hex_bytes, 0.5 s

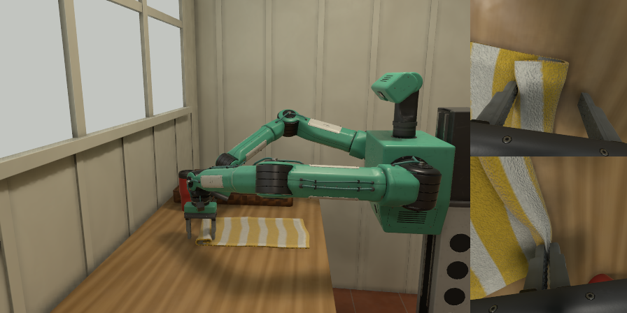R -116 530 1440, -39 92 3, -92 -39 8, 5. L -130 565 1276, -1 100 0, -100 -1 8, 76. Base. Camera 585, 0 21 98, 100 1 0

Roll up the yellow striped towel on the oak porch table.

7FA76D89C6778017FDFFF7FA8D77FF8008008004E4800800800
